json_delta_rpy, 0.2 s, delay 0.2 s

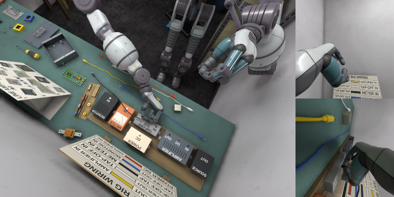R 772 -35 858, 90 -2 -43, 2 100 0, 1, tips 21 41 133, 28 68 138, 9 56 79. L 688 70 1311, 68 -51 -52, -69 -21 -70, 5, tips 24 -40 133, 27 -77 135, 8 -54 93. Base. Camera 908 -16 1650, -32 -9 -94, -33 94 3

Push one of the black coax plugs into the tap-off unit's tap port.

{"right": {"grip": 0.07, "thumb": {"thumb_x": 0.4, "thumb_y": -4.7, "thumb_z": 0.0}, "index": {"index_x": -0.5, "index_y": 7.2, "index_z": -1.0}, "middle": {"middle_x": 0.0, "middle_y": -0.5, "middle_z": 3.6}}}
